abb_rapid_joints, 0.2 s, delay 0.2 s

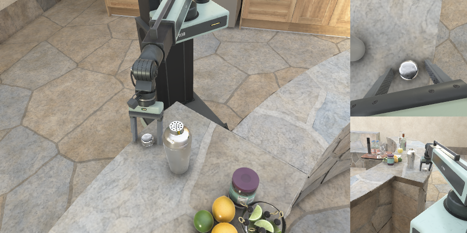R joints 40 112 0 -71 0, 599 -461 18, 26 -21 -94, -65 -76 0, 80. Torso joints 640. Camera 1205 -631 762, -63 30 -72, 47 88 -5
MoveAbsJ [40.1,111.7,0.2,-70.6,0.1], vmax, fine, tool0;
g_MoveTo 80.1;
Set_torso [639.8];

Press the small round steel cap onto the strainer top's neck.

g_MoveTo 43.1;
